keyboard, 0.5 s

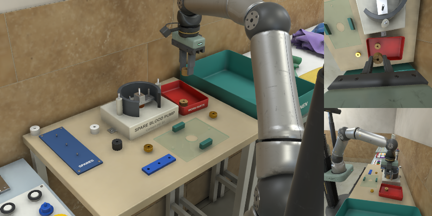R 88 568 1188, 0 100 -1, -60 0 80, 28. Camera 710, 1 52 86, 100 -1 0

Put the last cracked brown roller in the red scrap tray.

> d29 f66 w17 e2 x28
